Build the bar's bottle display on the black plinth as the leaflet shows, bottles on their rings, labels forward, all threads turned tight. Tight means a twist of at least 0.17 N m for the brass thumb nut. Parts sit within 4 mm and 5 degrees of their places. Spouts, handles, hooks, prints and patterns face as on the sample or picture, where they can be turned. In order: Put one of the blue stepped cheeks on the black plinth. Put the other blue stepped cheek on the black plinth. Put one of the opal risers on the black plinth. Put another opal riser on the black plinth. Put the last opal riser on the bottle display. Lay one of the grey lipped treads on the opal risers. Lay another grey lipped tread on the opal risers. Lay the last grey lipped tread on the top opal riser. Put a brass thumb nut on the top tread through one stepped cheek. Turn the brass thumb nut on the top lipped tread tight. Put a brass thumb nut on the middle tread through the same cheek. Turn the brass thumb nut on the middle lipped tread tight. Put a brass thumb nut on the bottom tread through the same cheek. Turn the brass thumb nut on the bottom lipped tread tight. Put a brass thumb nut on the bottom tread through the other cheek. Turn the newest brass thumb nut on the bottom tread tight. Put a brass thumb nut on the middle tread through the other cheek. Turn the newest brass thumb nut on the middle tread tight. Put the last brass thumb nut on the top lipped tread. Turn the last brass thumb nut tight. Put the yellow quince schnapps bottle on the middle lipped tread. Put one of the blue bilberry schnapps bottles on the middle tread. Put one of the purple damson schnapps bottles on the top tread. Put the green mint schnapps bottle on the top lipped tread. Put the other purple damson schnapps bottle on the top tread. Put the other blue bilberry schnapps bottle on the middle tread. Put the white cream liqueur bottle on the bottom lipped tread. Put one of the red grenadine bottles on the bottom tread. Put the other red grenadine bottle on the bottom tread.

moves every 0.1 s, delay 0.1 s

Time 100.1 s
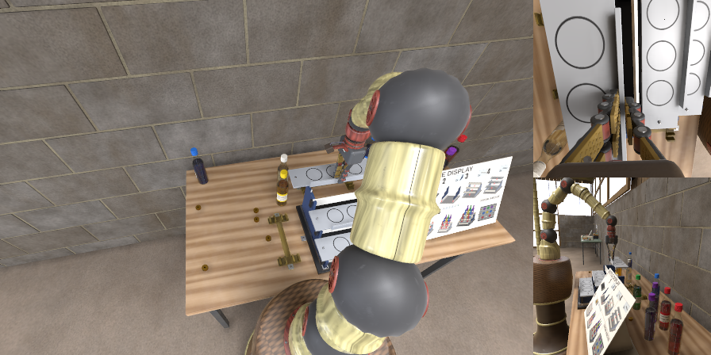C551 R575679393499600499520499402006e550548313

R535507479
R522507487500499499500
R512507493
R504503497
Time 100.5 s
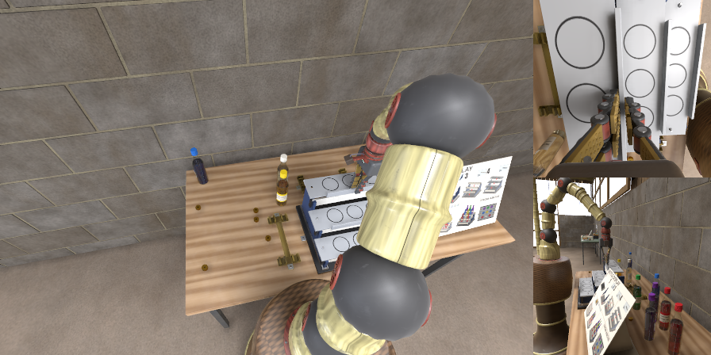C551 R588684386500600498521498402006e555548311

R501499498
hold
hold
R499499503502500500500
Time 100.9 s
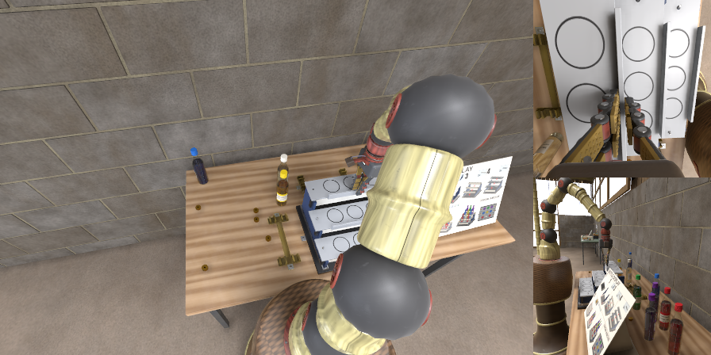C551 R589685385500600498521498402006e556549311

R498502506
R498504505502500501500
R499505501
R500507499
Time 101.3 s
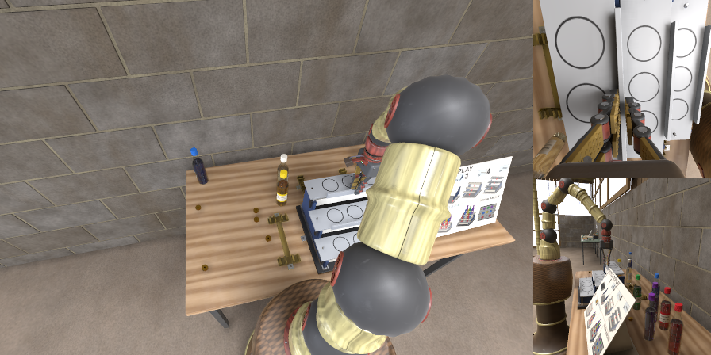C551 R588687387499600500521500402006e557550313

R500508498
R499507499
R499504499
hold
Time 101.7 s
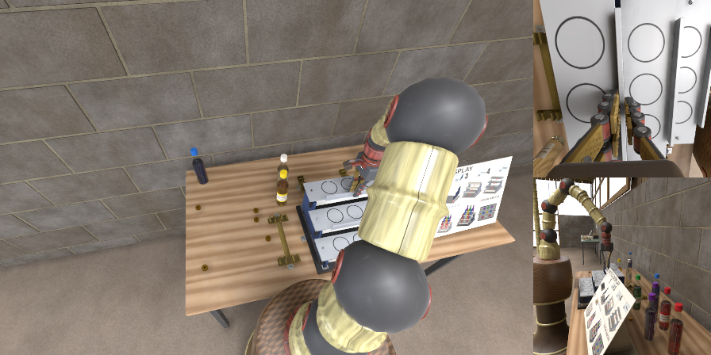C551 R588691387500600500521500402006e558551315

R500500498
hold
hold
R500501498500500500516
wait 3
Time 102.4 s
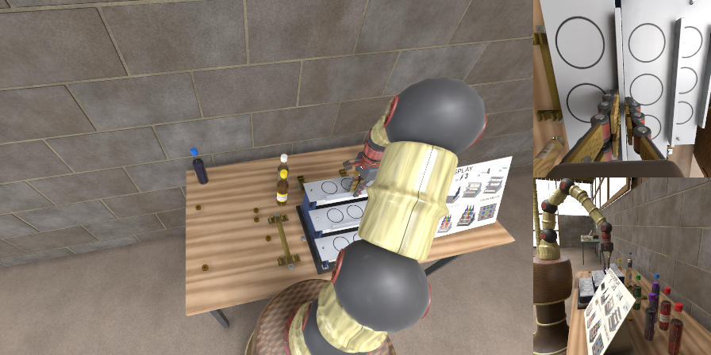C551 R588691388500600500521500402006e558551315

hold
hold
hold
hold
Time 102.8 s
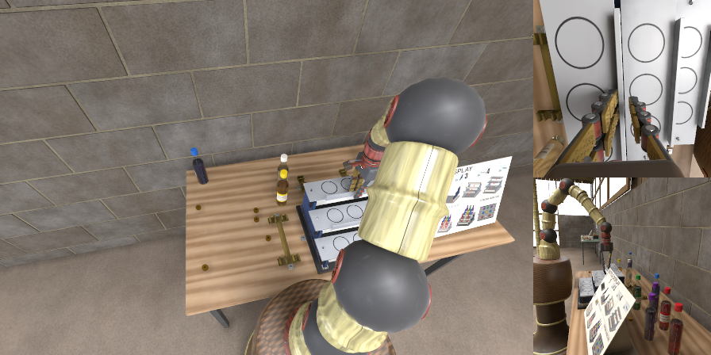C551 R588691388500600501521501402021e558551315

R499498498
R499492498
R501482499
R504473499500501500500
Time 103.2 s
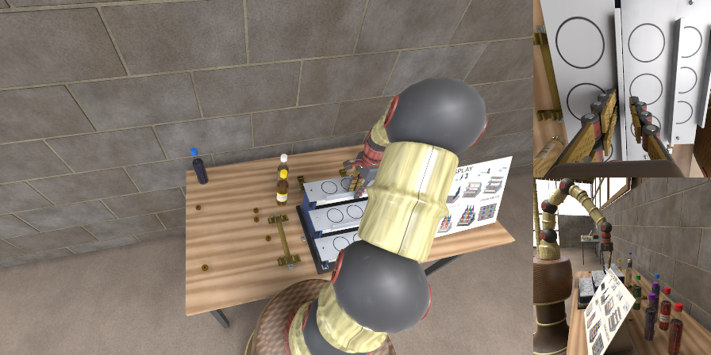C551 R588689387499600500521500402022e557550313

R513471502500503500520
R526476507500505500500
R539485514499508500500
R549493521499511500500
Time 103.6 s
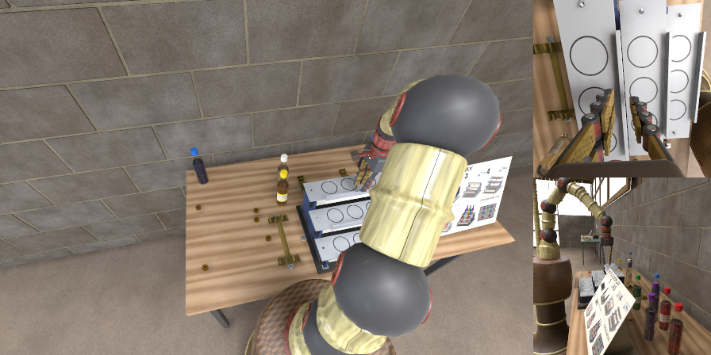C551 R596679391500600501515501401022e561549314

R553500527500514500500
R552504529501517499500
R550507530501518499500
R549509530500519499500
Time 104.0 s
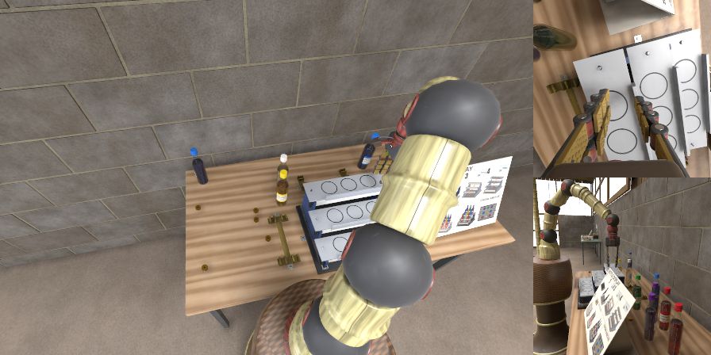C551 R615679400499600500497500400040e570556322

R550512531501519499500
R550515531501519499500
R549519529501518499500
R549523526501517499500
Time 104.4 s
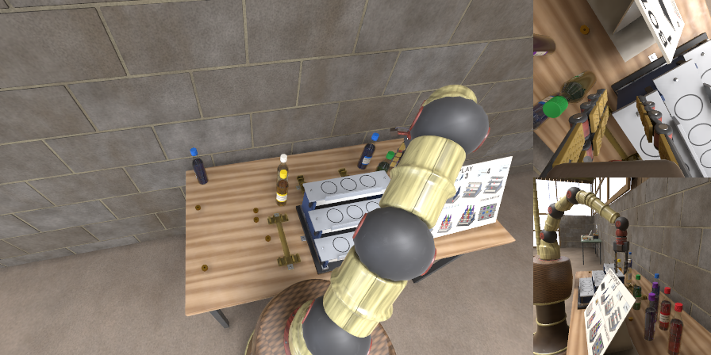C551 R636685414499600499470499405042e583572334

R547529521501515499500
R546534517501513498500
R542540513501510498500
R537545509501508499500
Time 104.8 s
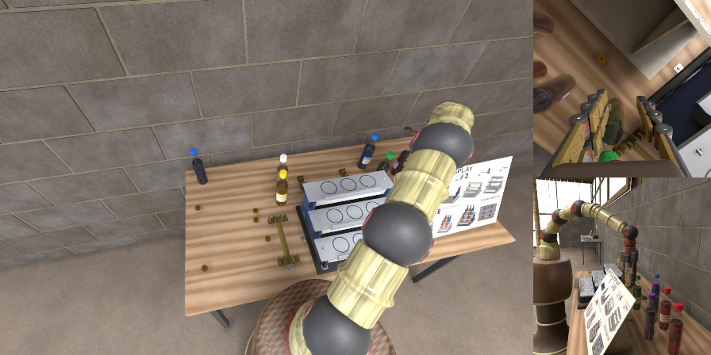C551 R656698423499600499449499414042e596594344

R529550505501506499500
R521552502502504499500
R513548500
R507540499501501499500
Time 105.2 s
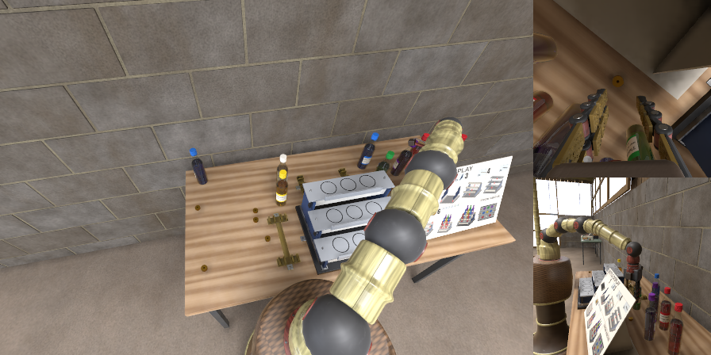C551 R669719426499600499441499419042e605619348

R502530499
R500519499
R499508499501500499500
hold
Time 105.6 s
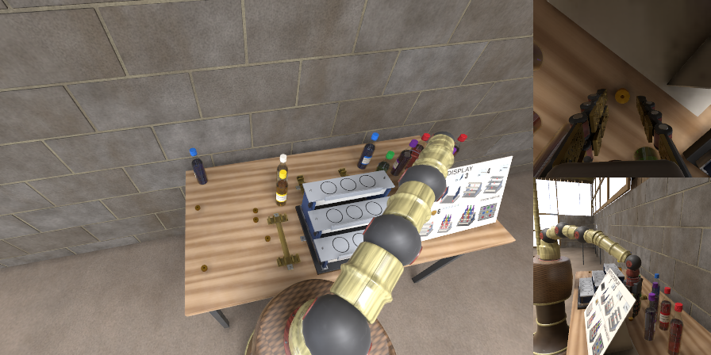C551 R672733427499600499441499419042e607632349

R498499498
hold
hold
hold
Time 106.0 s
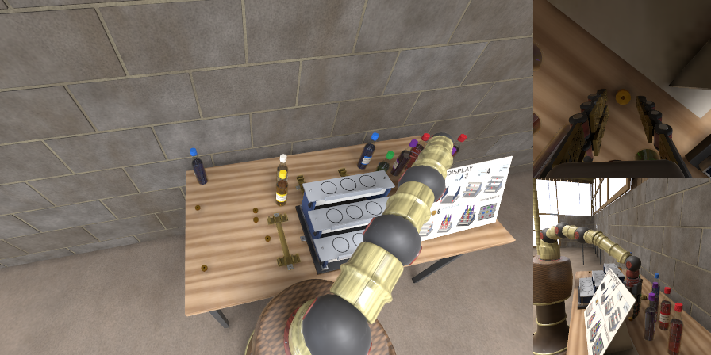C551 R672734427500600500441500420042e607632350

hold
R497498497
hold
R498497497
